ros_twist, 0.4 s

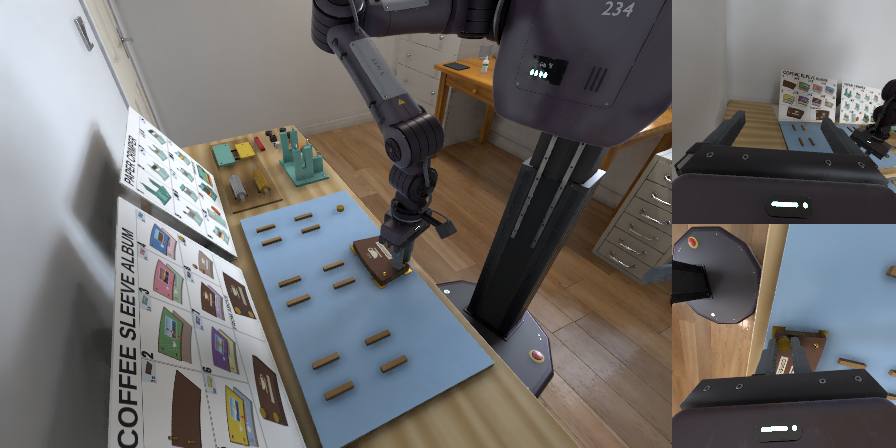R 387 -97 47, 0 0 -100, 100 7 0, 20. L 402 295 271, 86 -51 -7, -49 -86 14, 110. Base. Camera 803 205 571, -47 -60 -64, -77 64 -3

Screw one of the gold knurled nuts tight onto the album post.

right_twist: {linear: {x: 0.000, y: 0.001, z: 0.000}, angular: {x: -0.01, y: -0.02, z: -2.01}}
right_gripper: {position: 0.014}
left_twist: {linear: {x: 0.000, y: 0.000, z: 0.000}, angular: {x: 0.00, y: 0.00, z: 0.00}}
left_gripper: {position: 0.110}
cmd_vel: {linear: {x: 0.000, y: 0.000}, angular: {z: 0.000}}
